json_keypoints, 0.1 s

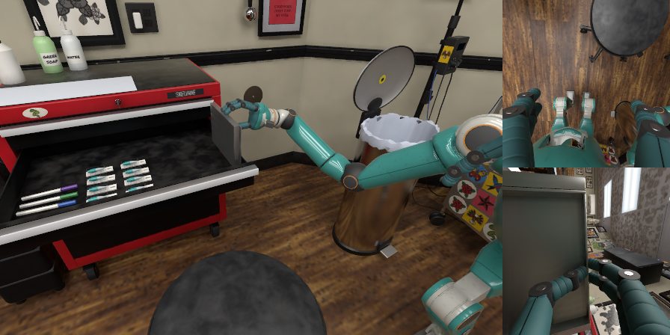R 564 -712 793, 97 1 25, -25 1 97, 0, tips 0 -6 143, 12 8 147, -12 7 147. L 433 -75 885, 0 0 -100, 0 -100 0, 126, tips 0 75 145, 12 -74 147, -12 -74 147. Camera 834 -2 1105, -37 -74 -56, -90 44 2
{"right": {"points": [447.4, -712.9, 763.3, 566.1, -712.4, 783.6, 561.1, -712.1, 802.9], "thumb": [0.0, -5.9, 142.8], "index": [11.5, 7.6, 146.6], "middle": [-11.5, 7.4, 146.7]}, "left": {"points": [433.2, -75.3, 1005.1, 433.1, -148.4, 885.1, 433.1, -2.3, 885.0], "thumb": [0.0, 75.1, 145.4], "index": [11.5, -74.0, 146.6], "middle": [-11.5, -74.0, 146.6]}}

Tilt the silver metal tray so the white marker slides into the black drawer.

{"right": {"points": [463.5, -713.1, 799.3, 584.0, -712.6, 799.6, 582.2, -712.4, 819.5], "thumb": [0.0, 14.8, 130.1], "index": [11.5, -11.5, 136.6], "middle": [-11.5, -10.4, 138.0]}, "left": {"points": [433.0, -75.1, 1005.1, 433.0, -148.3, 885.2, 433.0, -2.2, 885.1]}}
